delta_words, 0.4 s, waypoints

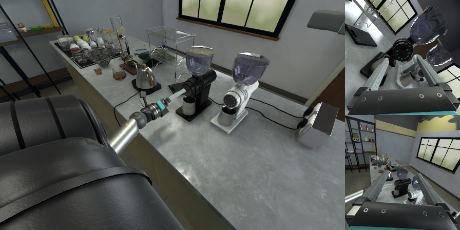R 218 33 205, -28 7 96, 96 -4 28, 80. L 27 399 533, 70 1 71, 41 -82 -39, 80. Camera 577, 0 70 71, 100 0 0

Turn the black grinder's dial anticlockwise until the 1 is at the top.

R right 0 L left 11 near 11 tipaway 0
